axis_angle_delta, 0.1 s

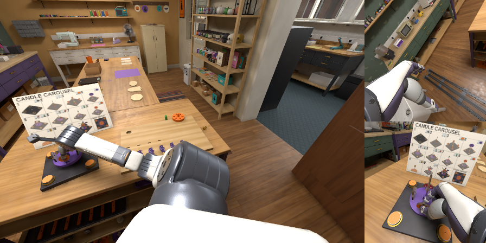R 675 -423 100, 39 26 -88, 58 -81 1, 0, tips 15 39 124, 17 55 125, 6 45 63, -10 42 56, -22 42 51. L 555 313 301, 0 0 -100, -100 0 0, 96, tips 15 12 123, 21 -106 124, 4 -106 125, -13 -107 122, -28 -104 102. Base. Head -81 37. Camera 64 -86 631, 13 -78 -61, -99 -16 0

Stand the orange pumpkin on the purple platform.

right position: 0.0 0.0 -0.1; rotation: 0.00 0.00 -1.00 1.5; thumb: 0.1 1.0 -0.4; index: 0.2 -1.0 -0.4; middle: 0.0 -0.1 0.0; ring: 0.0 0.0 0.0; little: 0.0 0.0 0.0
left position: 0.0 0.0 0.0
head: 0.1 0.0
